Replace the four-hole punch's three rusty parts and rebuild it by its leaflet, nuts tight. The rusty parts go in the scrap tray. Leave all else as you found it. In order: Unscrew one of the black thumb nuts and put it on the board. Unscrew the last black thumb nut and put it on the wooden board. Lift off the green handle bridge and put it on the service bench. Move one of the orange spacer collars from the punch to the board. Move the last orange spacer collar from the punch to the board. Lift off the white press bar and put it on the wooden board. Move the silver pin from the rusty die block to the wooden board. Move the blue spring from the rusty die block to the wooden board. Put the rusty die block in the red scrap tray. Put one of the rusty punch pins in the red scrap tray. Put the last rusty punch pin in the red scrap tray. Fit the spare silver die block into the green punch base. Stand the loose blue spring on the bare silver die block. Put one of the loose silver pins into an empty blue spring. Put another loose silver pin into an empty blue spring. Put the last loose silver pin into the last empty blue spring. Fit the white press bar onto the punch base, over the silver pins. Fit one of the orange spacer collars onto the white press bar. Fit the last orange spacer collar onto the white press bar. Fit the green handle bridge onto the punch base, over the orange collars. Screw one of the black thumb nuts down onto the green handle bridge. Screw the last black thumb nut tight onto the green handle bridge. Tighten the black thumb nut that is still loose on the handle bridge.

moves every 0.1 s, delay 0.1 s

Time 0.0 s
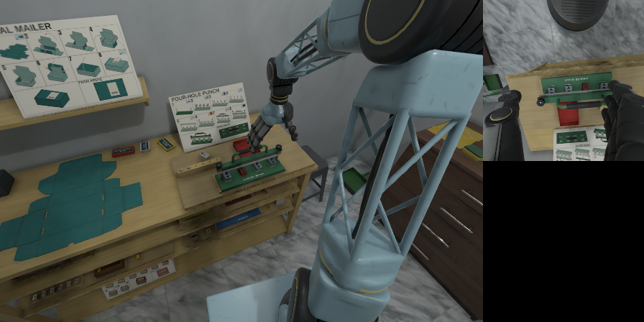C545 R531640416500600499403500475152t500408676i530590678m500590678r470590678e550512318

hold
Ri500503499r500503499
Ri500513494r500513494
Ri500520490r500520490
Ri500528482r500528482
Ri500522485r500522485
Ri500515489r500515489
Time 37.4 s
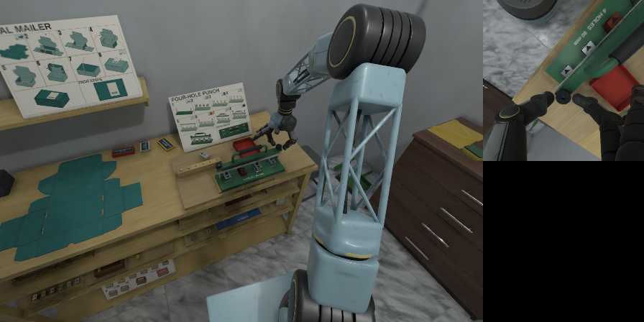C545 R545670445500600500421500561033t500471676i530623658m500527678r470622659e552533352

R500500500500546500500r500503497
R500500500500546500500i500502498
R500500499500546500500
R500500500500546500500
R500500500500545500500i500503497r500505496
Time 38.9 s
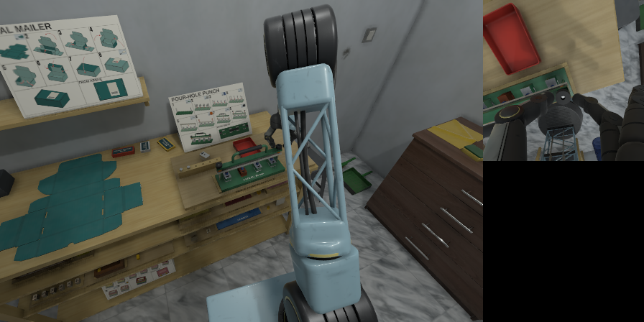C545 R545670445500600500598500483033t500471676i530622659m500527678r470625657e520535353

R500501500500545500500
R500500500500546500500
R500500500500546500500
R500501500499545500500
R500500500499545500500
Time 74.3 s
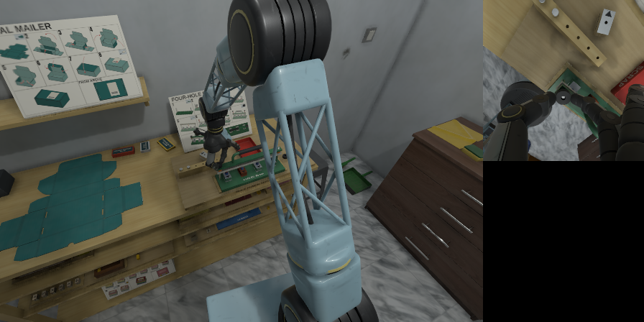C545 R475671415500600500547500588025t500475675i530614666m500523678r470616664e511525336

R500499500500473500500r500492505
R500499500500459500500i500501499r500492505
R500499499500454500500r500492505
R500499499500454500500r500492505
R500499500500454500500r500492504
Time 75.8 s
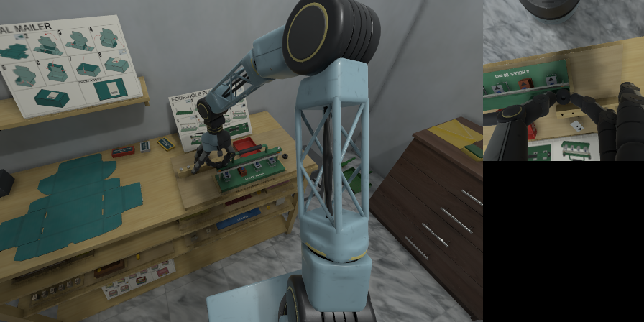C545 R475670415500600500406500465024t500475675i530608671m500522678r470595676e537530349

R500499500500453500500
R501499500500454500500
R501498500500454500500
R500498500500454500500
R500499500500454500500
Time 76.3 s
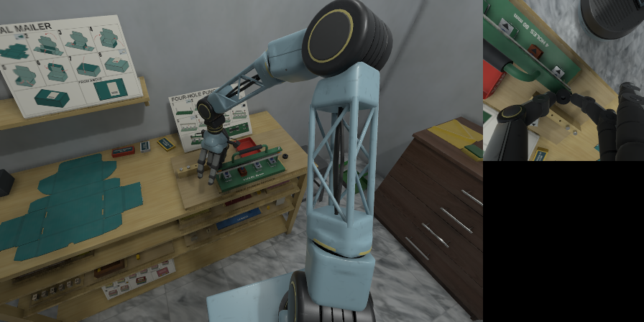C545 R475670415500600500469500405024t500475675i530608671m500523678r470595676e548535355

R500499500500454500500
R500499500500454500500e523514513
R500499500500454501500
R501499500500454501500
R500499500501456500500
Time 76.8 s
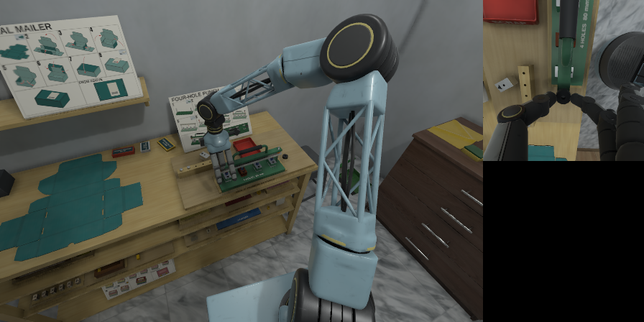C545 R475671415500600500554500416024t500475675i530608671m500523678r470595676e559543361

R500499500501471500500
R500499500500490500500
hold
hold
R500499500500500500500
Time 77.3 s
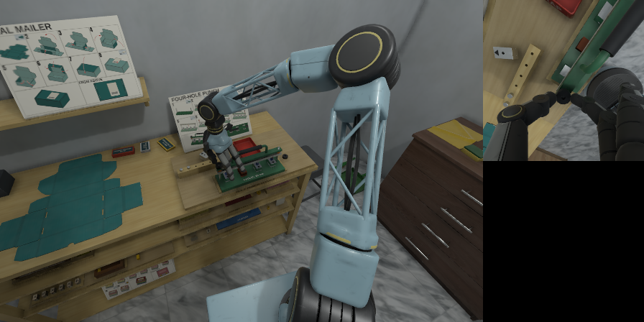C545 R475671415500600500580500440024t500475675i530608671m500523678r470595676e562546363

hold
Rt500506498m500487495
Rt500502499m500495498
Rt500499500m500501500
hold
R500499500t500499500
Rt500499500m500501500
Rt500497500m500502500
Rm500502500
Rt500498500i500501499r500502499
Ri500508494m500502499r500515492
Ri500511492r500517491
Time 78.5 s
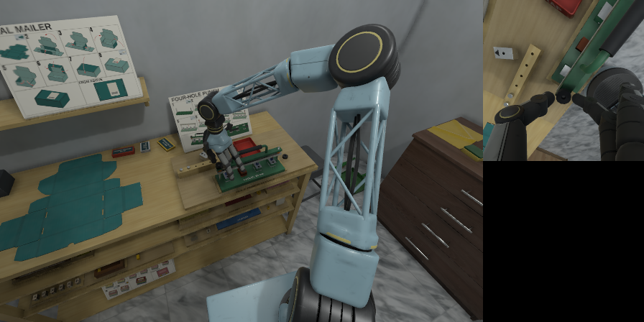C545 R475670415500600500580500440032t500471675i530607671m500527678r470596676e562546363

R500500500500503500500i500511492m500501500r500516490
R500500500500508500500i500507495r500515489
R500499500500522500500t500499500i500505496r500513490
R501500500500537500500i500505495
R500500500500545500500i500506495r500505496
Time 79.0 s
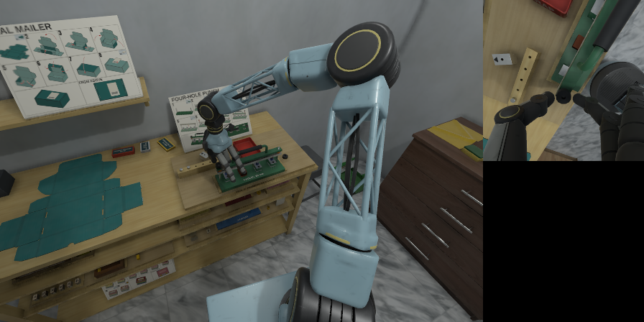C545 R475670415500600500563500422034t500471675i530618663m500528678r470621660e558542360

R500500500499546500500i500505496r500502498
R500499500499546500500
R500499500500546500500i500504496r500501499e483488489
R500500500500546500500
R500500500500546500500
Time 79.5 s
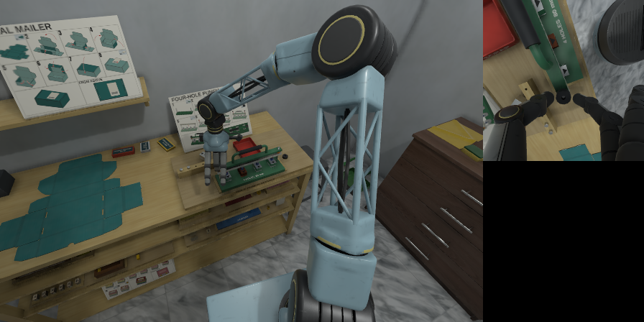C545 R475670415500600500479500402034t500470675i530622660m500528678r470624657e548535354

R500499500500546500500i500505496
R500499499500546500500i500503497
R501500500500546500500i500504496
R500500500500546500500i500501499
R500500500500546500500
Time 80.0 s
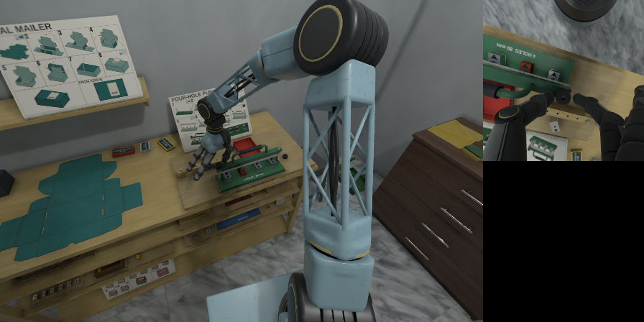C545 R475670415500600500411500455034t500470675i530624657m500528678r470624657e536529348

R500500500500546500500
R500500500500546500500
R500499500500546500500
R500499500500546500500
R501500500499546501500
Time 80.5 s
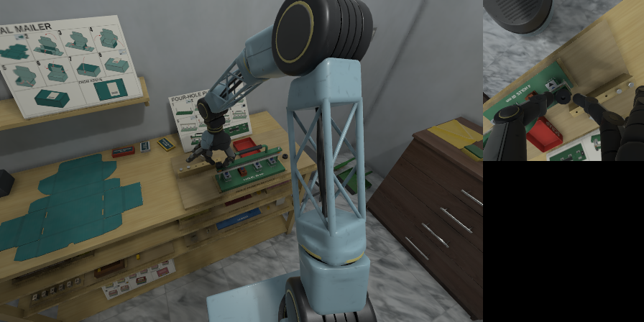C545 R475670415500600500409500542034t500470675i530625657m500528678r470624657e526526343

R500500500500546501500
R500500500500546500500
R500500499500546500500e486498493
R500500500500546500500
R501500500500546500500
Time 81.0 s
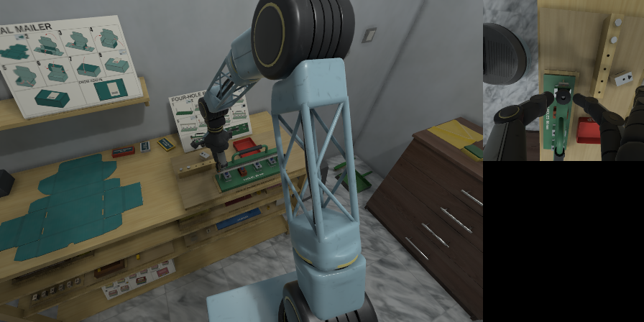C545 R475670415500600500476500597034t500470675i530625657m500528678r470624657e518525339

R499500499500546500500
R499500499499546500500
R500500500500533500500
R500500500500514500500
hold
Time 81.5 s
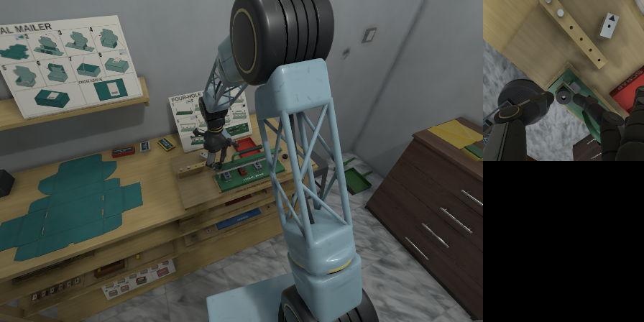C545 R475670415500600500548500588034t500470675i530625657m500528678r470624657e511525336

hold
Rm500499500
Rt500503501m500496500
R501500500t500504501m500495500
Rt500504500m500495500
Rt500505500m500495500
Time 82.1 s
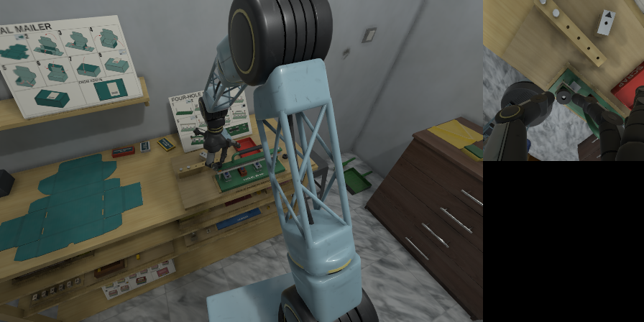C545 R475670415500600500548500588029t500473676i530625657m500525678r470624657e511525336

Rt500506500m500499500
Rt500502500
Rt500503499i500498501m500493498r500499501
Rt500506497i500494505m500486495r500495505
Rt500509496i500493506m500482493r500493506
Ri500492506m500484494r500493506
R500500500500499500500t500509497i500492506m500484495r500492506
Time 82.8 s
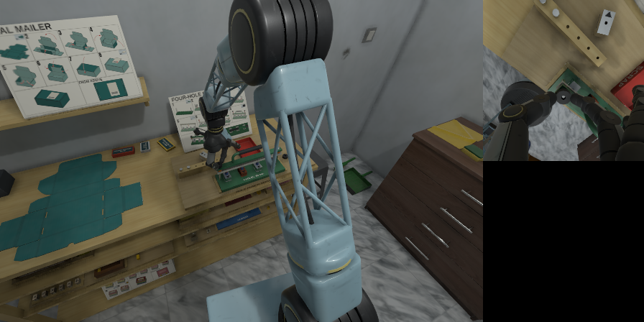C545 R475670415500600500548500588023t500476676i530619662m500522678r470620661e511525336

R500499500500496500500i500492506r500492506
R500499500500483500500t500509497i500492505r500492506
R500499500501466500500i500492505r500492505
R500499500501456500500i500492505r500492505
R500499499500454500500i500492505r500493504
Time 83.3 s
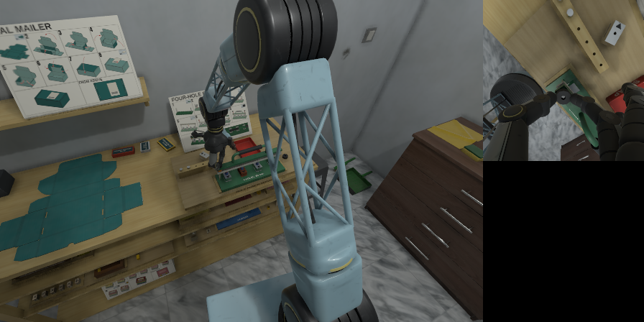C545 R475670415500600500514500599023t500476676i530607670m500522678r470608670e516525338

R500500500500454500500i500492505r500492504
R500499500500453500500i500493504m500484494
R500499499500453500500r500494503
R500500499500454500500r500494503
R500499499500454500500e519504509
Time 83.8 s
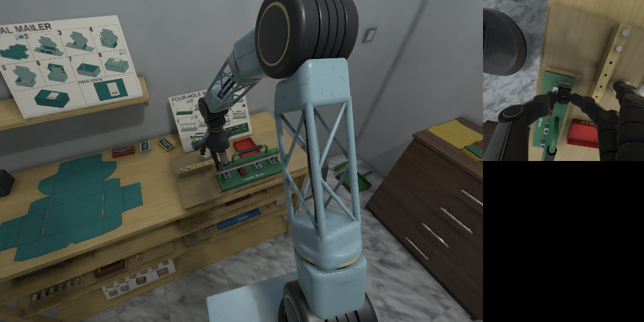C545 R475670415500600500431500573023t500476675i530598675m500522678r470599675e524526342

R500499499500454500500
R500499499500454500500
R500499499500454500500
R500499499500454500500
R500499500500454500500
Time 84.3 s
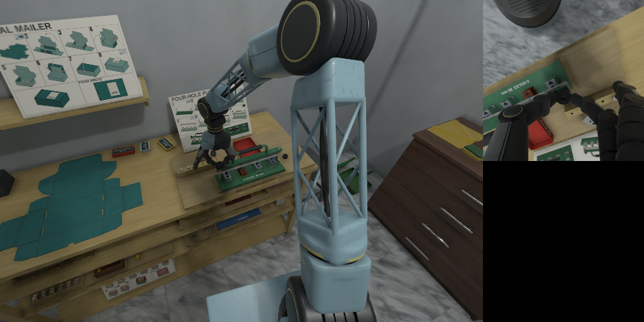C545 R475670415500600500400500492022t500476676i530597676m500522678r470595676e534528347

R500499500501453500500
R501499499501453500500
R501499499500454500500e521509512
R500499500500454500500
R500499500500454500500
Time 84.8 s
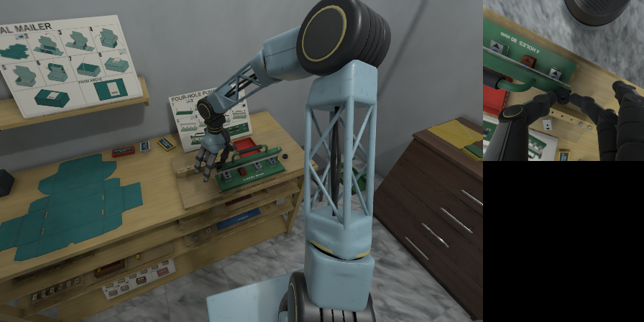C545 R475670415500600500444500417022t500476676i530597676m500521678r470595676e545533353

R500499500500454500500
R500499500500454500500
R500499500501454500500
R500499500501454500500
R500499500500454500500
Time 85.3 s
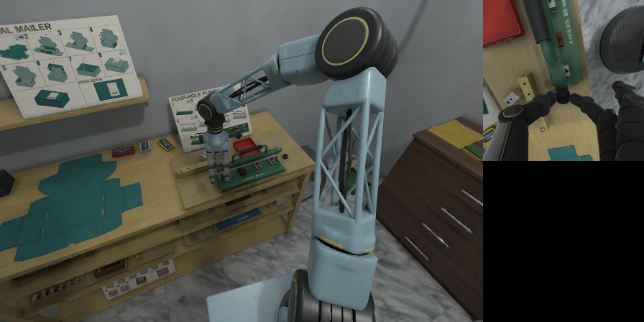C545 R475670415500600500529500404022t500476676i530597676m500521678r470595676e555540359

R500499501500454500500e522519513
R500499500500461500500
R500500500500479500500
hold
hold
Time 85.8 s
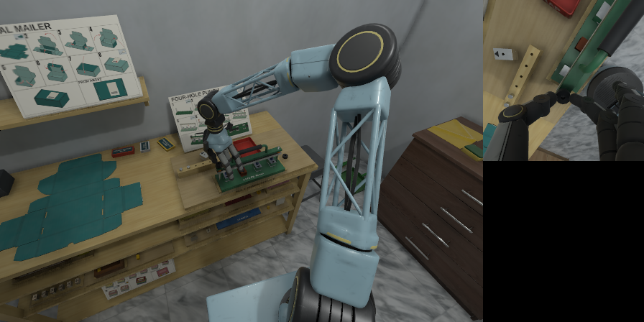C545 R475670415500600500580500440022t500476675i530597676m500521678r470595676e562546363

Rt500508498m500487496
Rt500503499m500495498
Rt500499500m500501500
hold
Rt500499500
Rt500499500m500500499
Rt500497500m500502500
Rt500495500m500504500
hold
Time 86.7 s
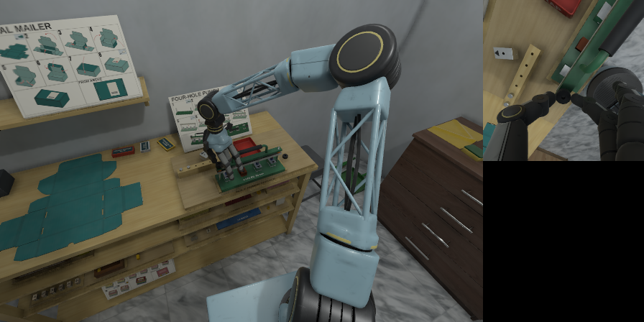C545 R475670415500600500580500439029t500473676i530597676m500525678r470595676e562545363

Rt500498500i500510494r500511494
Ri500516490r500517491
R500500500500502500500i500520487r500523485
R500500500500506500500i500516489r500516489
R500499500500520500500i500512491r500513490
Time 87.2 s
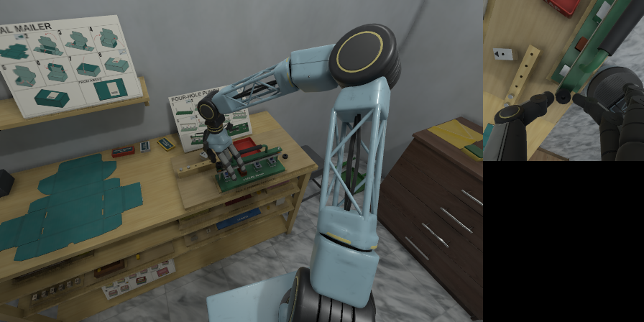C545 R475670415500600500577500436033t500470676i530616664m500527678r470616664e562545363

R500499500500536500500i500508494r500508493
R500500500500545500500i500505496r500506495
R500500500500547500500
R500500500500546500500i500501499
R501499500500546500500
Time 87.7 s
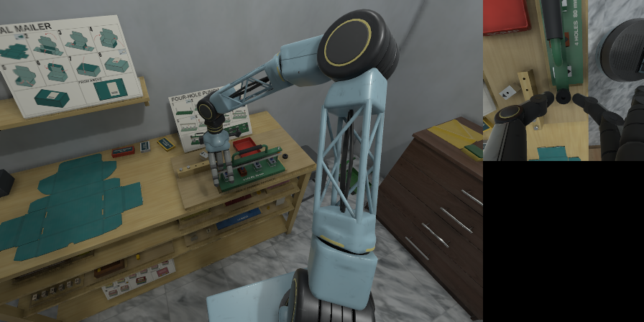C545 R475670415500600500507500400033t500470676i530624657m500527678r470625657e551537356

R501499500499546500500
R500499500499546501500
R500500500500546500500e483491491
R500500499500546500500
R500500500500546500500
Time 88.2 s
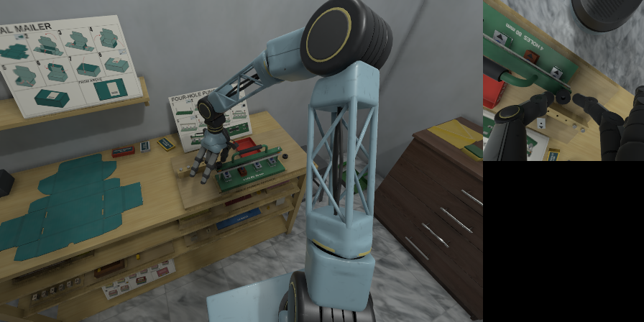C545 R475670415500600500427500432033t500470676i530625657m500527678r470625657e542531351

R500500500500546500500
R500500500500546500500
R501500500500546500500
R500500500500546500500
R500499500500546500500
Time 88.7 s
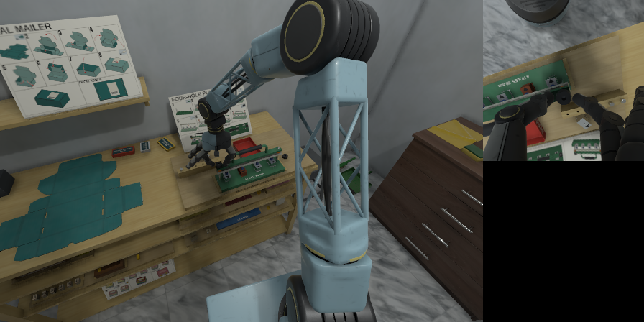C545 R475670415500600500401500514033t500470676i530625657m500527678r470625657e531527345

R500499500499546500500
R500500500499546500500
R500500500500546500500
R500500499500546500500
R500500499500546500500
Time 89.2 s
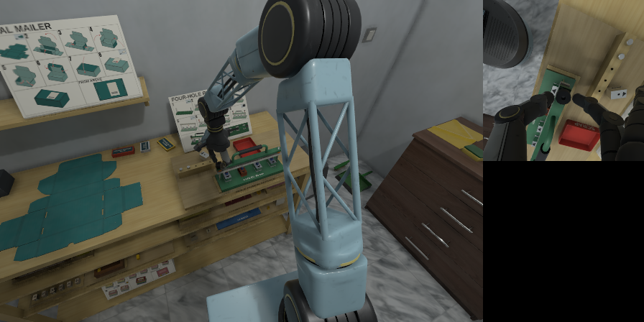C545 R475670415500600500449500586033t500470676i530625657m500527678r470625657e521525341

R500500500500546500500
R500500500500546500500
R500500500500546500500e487499494
R500500500500546500500
R500500500500535500500
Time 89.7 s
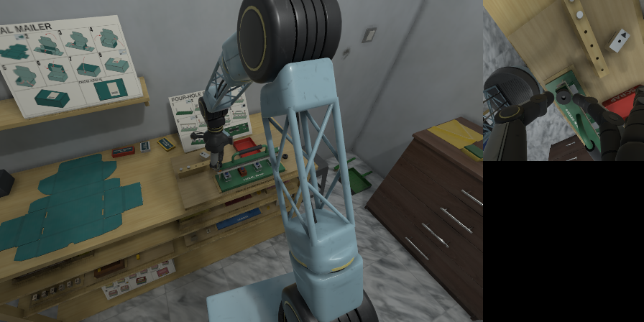C545 R475670415500600500536500593033t500470676i530625657m500527678r470625657e513525336

R500500500500516500500
hold
hold
hold
Rt500503500m500496500
Rt500505500m500495500
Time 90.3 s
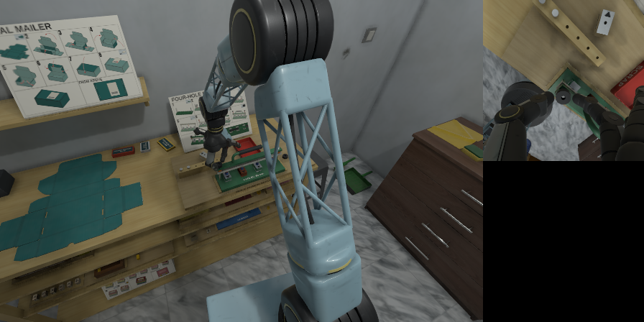C545 R475670415500600500548500588033t500470676i530625657m500527678r470625657e512525336

Rm500495500
Rt500505500m500495500
Rt500501500m500499500
Rt500503499i500498501m500494498r500498502
Rt500506498i500494505m500489496r500493506
Rt500509497i500493506m500484494r500493506
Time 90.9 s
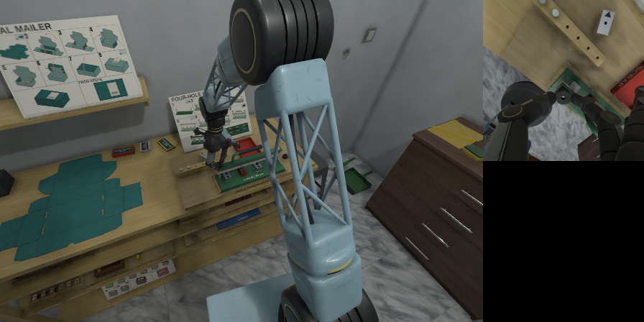C545 R475670415500600500548500588024t500475676i530622659m500522678r470623658e512525336

R500499500500499500500i500492506m500485495r500492506
R500499500500496500500t500510497i500492506r500492506
R500499500500485500500i500492506r500492506
R500499500500468500500i500492505r500492505
R500499500501457500500i500492505m500485495r500492505
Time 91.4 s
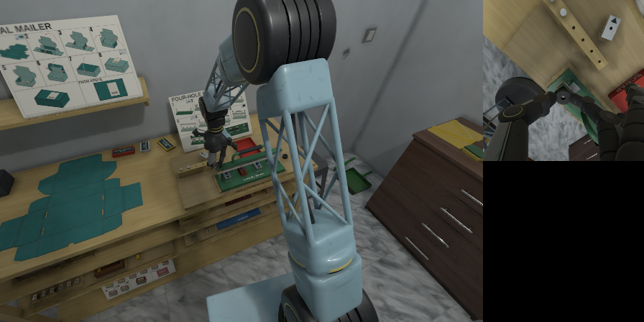C545 R475670415500600500525500597022t500476676i530611668m500521678r470611668e514525337

R500499500501453500500t500509497i500492505r500492505
R500499500500453500500i500492505r500492505
R500499500500454500500i500492505r500492505
R500499499500454500500i500493504r500493503
R500499499500454500500
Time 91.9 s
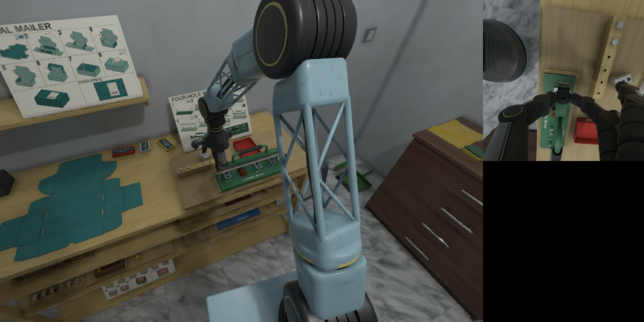C545 R475670415500600500440500580022t500476676i530599675m500522678r470599675e523526341

R500499500500454500500
R500499500500453500500r500497501
R500499499500453500500
R501499499500454500500e520505510
R500499500500454500500
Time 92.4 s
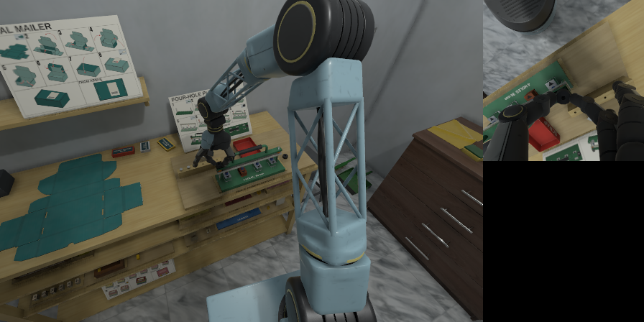C545 R475670415500600500400500503022t500476676i530597676m500522678r470595676e532528346

R501499500500454500500
R501499499500454500500
R501499500500454500500
R500499500501454500500
R500499500501454500500
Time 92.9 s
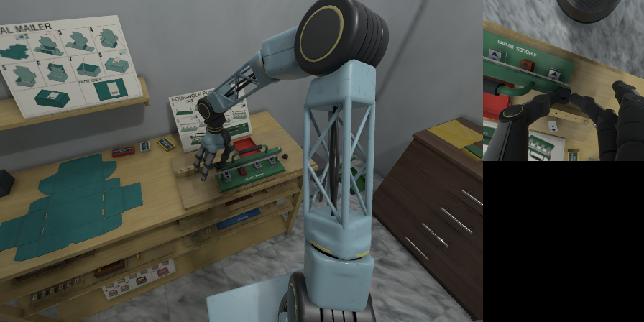C545 R475670415500600500435500424022t500476676i530597676m500521678r470594676e542532351

R501499500500454500500
R501499500500454500500
R500499500500454500500e523514512
R500499500500453500500
R501499500500453500500
